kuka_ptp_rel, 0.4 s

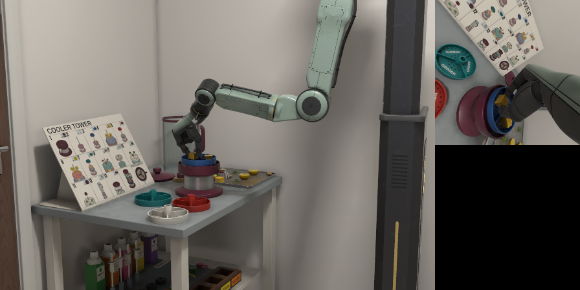R joints -3 4 97 -30 -71 10, 591 -77 157, -9 -40 -91, 98 -22 0, 13, tips 19 30 149, 22 72 150, 8 53 79, -13 50 71. Torso joints 832. Camera -238 1842 548, 35 -92 -17, -93 -36 -1

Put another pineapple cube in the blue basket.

PTP_REL {A1 0.48, A2 -0.11, A3 -2.31, A4 -0.24, A5 2.34, A6 0.89}
GRIP(0.5)
